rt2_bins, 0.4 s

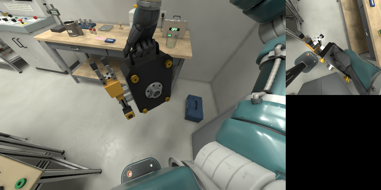R 383 -111 1238, -57 -7 -82, 80 20 -57, 0, tips 55 100 78, 23 51 64, 5 47 59, -12 45 56, -28 42 59. Base. Head -17 52. Camera 128 -26 1420, 59 -18 -79, -29 -96 0

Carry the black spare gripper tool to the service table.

0 128 128 128 128 128 128 255 128 128 128 128 128 128 128 128 128 128 128 128 128 128 128 186 112 144 128 128
